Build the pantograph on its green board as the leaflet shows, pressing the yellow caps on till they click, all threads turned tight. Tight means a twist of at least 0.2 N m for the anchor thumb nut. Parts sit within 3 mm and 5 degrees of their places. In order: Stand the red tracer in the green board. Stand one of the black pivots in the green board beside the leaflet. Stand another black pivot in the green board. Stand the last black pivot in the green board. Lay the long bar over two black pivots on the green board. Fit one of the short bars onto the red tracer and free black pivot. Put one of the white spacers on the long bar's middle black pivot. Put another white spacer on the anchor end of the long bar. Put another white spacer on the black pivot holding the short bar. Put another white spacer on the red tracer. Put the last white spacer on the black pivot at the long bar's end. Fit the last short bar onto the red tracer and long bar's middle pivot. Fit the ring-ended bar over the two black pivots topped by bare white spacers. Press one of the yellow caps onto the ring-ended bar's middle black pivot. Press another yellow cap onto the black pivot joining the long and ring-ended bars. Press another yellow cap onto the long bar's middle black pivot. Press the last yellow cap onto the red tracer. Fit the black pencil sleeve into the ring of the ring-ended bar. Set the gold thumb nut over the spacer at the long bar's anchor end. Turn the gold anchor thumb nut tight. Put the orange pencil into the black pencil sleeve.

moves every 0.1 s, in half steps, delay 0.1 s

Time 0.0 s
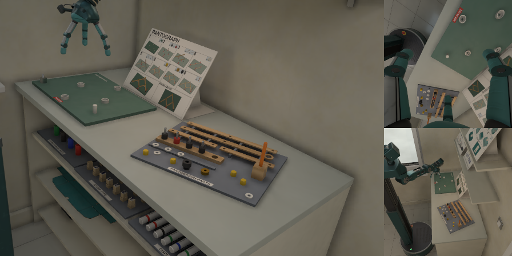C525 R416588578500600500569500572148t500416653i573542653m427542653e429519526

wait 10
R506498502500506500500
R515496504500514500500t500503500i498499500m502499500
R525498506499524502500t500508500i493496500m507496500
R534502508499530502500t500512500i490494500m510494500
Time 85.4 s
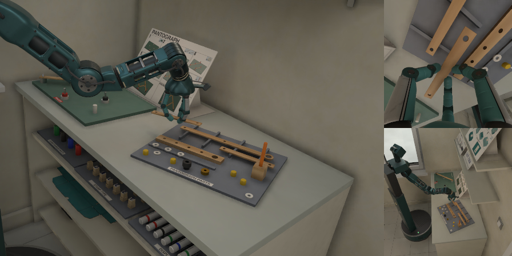C525 R500630547501600500459500409024t500474653i515509652m484509652e433594512

R408478553500488503500i499496499m502496499
R408482553500488503500i499496499m502496498
R408486553500486500500i499496499m502496498
R408488556500486500500i499496499m502496499
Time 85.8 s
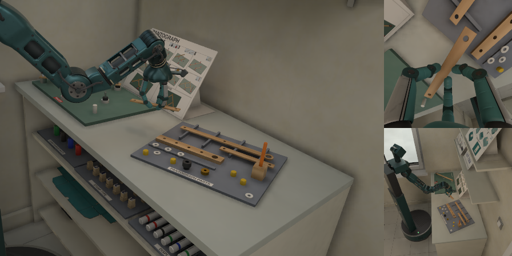C525 R477625560500600500469500405024t500474653i515509652m484509652e420602518

R408490556500486503500i498496499m501496499
R408492553500486503500i498496499m501496499
R408494553499488502500i498496499m502496499
R409496554500488500500i499496499m502496499
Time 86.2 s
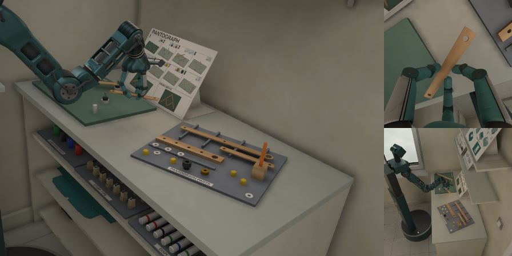C525 R459623571500600500478500402025t500474653i515509652m484509652e413605522

R409498554502486501500i499496499m502496499
R408500553500486503500i499496498m502496498
R408502553499486502500i498496498m502496498
R409506554500486500500i498496499m502496499
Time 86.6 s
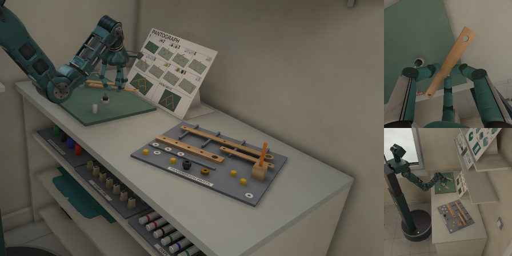C525 R439623583500600500488500401024t500474653i515509652m484509652e404607527

R409512554502488501500i499496499m501496499
R412516551502488501500i499496499m501496499
R425522544500490500500i498496499m502496499
R441528536500492500500i498496499m502496499
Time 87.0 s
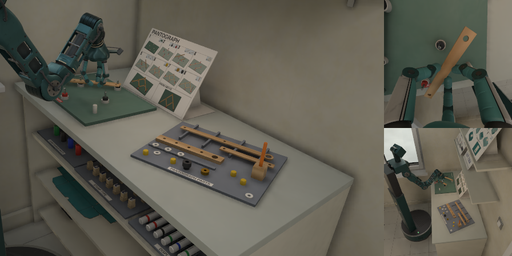C525 R419625594500600500498500400025t500474653i515509652m484509652e394609532

R463530522502494501500i498496499m502496499
R483524510i498496498m502496498
R495514504i499496498m502496498
R500508500i499496498m501496498
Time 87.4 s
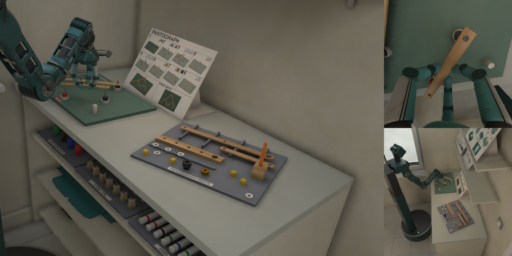C525 R410631600500600500502500400024t500474653i515509652m484509652e389610531

R500506500i499496499m501496499
Ri498496499m501496499
Ri498496499m501496499
Ri498496499m502496499
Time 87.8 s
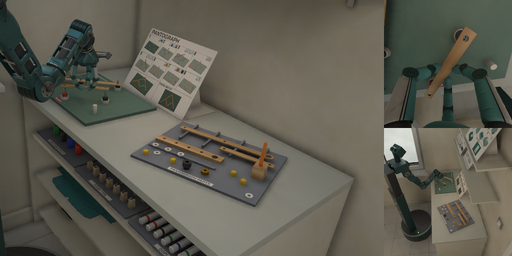C525 R410632600500600500502500400025t500474653i515509652m484509652e389610531

Ri498496499m502496499
Ri498496499m502496499
Ri498496499m501496499
R500504500500498500500i498496499m501496499
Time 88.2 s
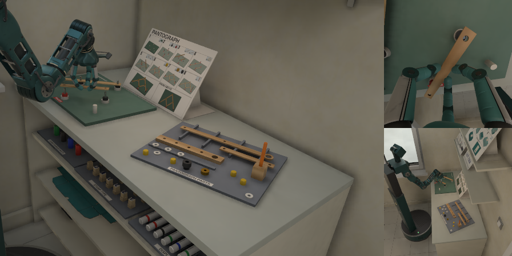C525 R410632600500600500502500400024t500474653i515509652m484509652e389610531

R500510500i498496499m501496499
R501512498i498496498m501496498
R502510501i498496498m501496498
R502510501i499496499m501496499
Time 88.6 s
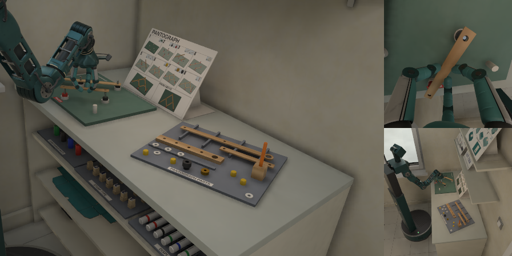C525 R410634600500600500503500400024t500474653i515509652m484509652e389611530

R500512500i499496499m501496499
R500512500i499496498m501496499
R500510500i498496499m501496499
R500510500i499496499m501496499
